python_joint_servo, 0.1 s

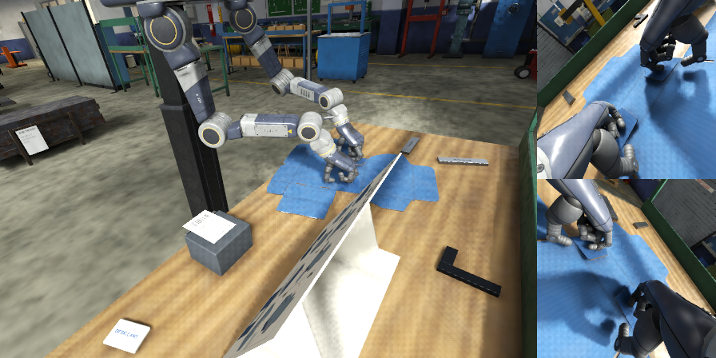R joints -23 17 16 73 5 -58 -18, 522 -87 7, -7 -3 -100, 92 39 -7, 17, tips 17 25 106, 17 70 108, 6 43 74, -10 40 66, -22 39 60. L joints 34 31 -72 73 23 -52 12, 522 85 6, -7 3 -100, -92 39 8, 17, tips 17 -24 107, 17 -69 106, 6 -44 74, -10 -40 66, -21 -39 60. Torso joints 675. Base. Camera 639 -867 521, -37 77 -53, 92 39 -8
right.servo_j([-0.406, 0.297, 0.283, 1.278, 0.087, -1.015, -0.312])
right.gripper.move(0.017)
right.move_thumb(0.017, 0.025, 0.106)
right.move_index(0.017, 0.070, 0.108)
right.move_middle(0.006, 0.043, 0.074)
right.move_ring(-0.010, 0.040, 0.066)
right.move_little(-0.022, 0.039, 0.060)
left.servo_j([0.585, 0.535, -1.256, 1.268, 0.404, -0.904, 0.204])
left.gripper.move(0.017)
left.move_thumb(0.017, -0.024, 0.107)
left.move_index(0.017, -0.069, 0.106)
left.move_middle(0.006, -0.044, 0.074)
left.move_ring(-0.010, -0.040, 0.066)
left.move_little(-0.021, -0.039, 0.060)
torso.move(0.675)
base.move(0.000, 0.000, 0.000)

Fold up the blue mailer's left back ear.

right.servo_j([-0.416, 0.289, 0.295, 1.345, 0.012, -1.083, -0.188])
right.gripper.move(0.023)
right.move_index(0.014, 0.082, 0.113)
right.move_middle(0.006, 0.044, 0.074)
right.move_little(-0.021, 0.039, 0.060)
left.servo_j([0.616, 0.532, -1.250, 1.344, 0.343, -1.011, 0.316])
left.gripper.move(0.019)
left.move_index(0.015, -0.073, 0.111)
